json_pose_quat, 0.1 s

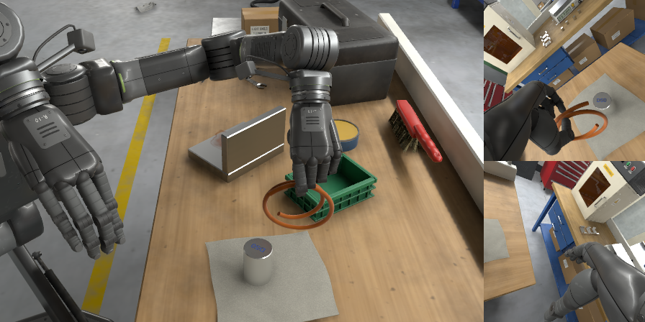R 436 30 1098, 0 0 -100, 100 0 0, 96, tips 15 -12 123, 21 106 124, 4 106 125, -13 107 122, -28 104 102. L 516 358 990, 1 0 -100, -69 72 0, 4, tips 18 -33 107, 19 -58 108, 6 -45 64, -10 -42 58, -22 -41 52. Camera 886 -175 1503, -56 59 -58, 73 68 0
{"right": {"position": [0.436, 0.030, 1.098], "rotation": [0.000, -0.707, -0.707, 0.001], "gripper": 0.096, "thumb": [0.015, -0.012, 0.123], "index": [0.021, 0.106, 0.124], "middle": [0.004, 0.106, 0.125], "ring": [-0.013, 0.107, 0.122], "little": [-0.028, 0.104, 0.102]}, "left": {"position": [0.516, 0.358, 0.990], "rotation": [0.004, -0.372, 0.928, 0.000], "gripper": 0.004, "thumb": [0.018, -0.033, 0.107], "index": [0.019, -0.058, 0.108], "middle": [0.006, -0.045, 0.064], "ring": [-0.010, -0.042, 0.058], "little": [-0.022, -0.041, 0.052]}}

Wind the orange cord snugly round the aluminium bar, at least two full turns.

{"right": {"rotation": [0.000, -0.707, -0.707, 0.000]}, "left": {"position": [0.482, 0.334, 0.998], "rotation": [-0.001, -0.300, 0.954, -0.002], "gripper": 0.000, "thumb": [0.018, -0.036, 0.105], "index": [0.020, -0.054, 0.106], "little": [-0.021, -0.040, 0.053]}}
